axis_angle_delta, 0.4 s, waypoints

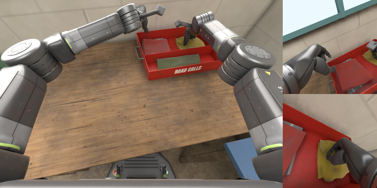R 783 -274 826, 6 -1 -100, 98 -16 6, 0, tips 16 42 123, 17 55 124, 7 45 63, -10 43 56, -22 42 51. L 712 -24 974, 44 -31 -84, -90 -9 -43, 21, tips 15 -21 125, 16 -72 125, 6 -43 74, -10 -40 66, -22 -39 60. Base. Head 0 52. Camera 124 0 1291, 52 0 -85, 0 -100 0

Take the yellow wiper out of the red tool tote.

right position: -0.3 -0.2 1.9; rotation: -0.17 -0.99 0.02 2.7; thumb: 0.2 1.7 -0.7; index: 0.3 -1.6 -0.7; middle: 0.0 0.0 0.0; ring: 0.0 0.0 0.0; little: 0.1 -0.1 0.0
left position: 0.0 0.0 0.0; gripper: 2.1; thumb: 0.0 0.0 0.0; index: 0.0 0.0 0.0; middle: 0.0 0.0 0.0; ring: 0.0 0.0 0.0; little: 0.0 0.0 -0.1
base: 0.0 0.0 0.0
